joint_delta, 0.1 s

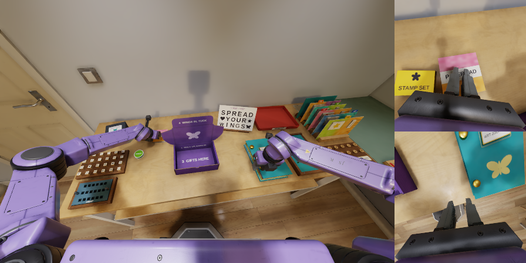R joints 98 80 69 132 51 91 27, 390 -283 932, 9 0 -100, 0 -100 0, 28. L joints 81 45 68 79 55 33 30, 665 256 830, 58 -16 -80, -26 -96 0, 12. Torso joints 790. Base. Head 0 50. Camera 126 -1 1502, 64 0 -77, 0 -100 0

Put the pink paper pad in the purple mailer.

R500498500499500501501500 L502562488613401523576501 E500500
